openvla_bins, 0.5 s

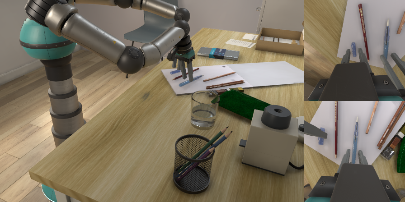R 156 -103 1115, 21 74 64, 68 36 -64, 26. L 118 -164 1212, -5 88 47, 57 41 -71, 26. Camera 504, 1 -87 -50

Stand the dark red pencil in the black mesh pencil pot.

114 98 161 114 115 135 73 130 63 124 128 124 125 153
